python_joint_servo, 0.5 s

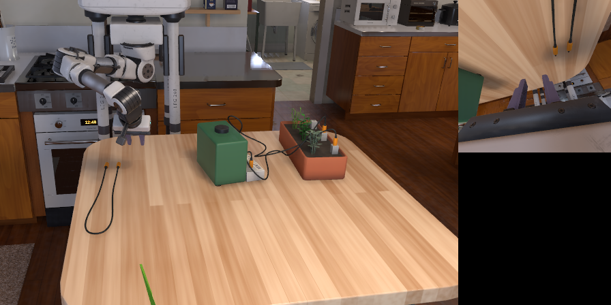R joints 47 105 -99 86 -48 107 -131, 680 -22 117, -58 10 -81, -17 -99 0, 31. Torso joints 678. Base. Camera 2193 -27 737, -90 19 -40, 19 98 4
arm.servo_j([0.823, 1.831, -1.723, 1.508, -0.838, 1.870, -2.282])
arm.gripper.move(0.031)
torso.move(0.678)
base.move(0.000, 0.000, 0.000)

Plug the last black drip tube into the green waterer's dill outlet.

arm.servo_j([0.897, 1.804, -1.967, 1.473, -0.848, 1.924, -2.572])
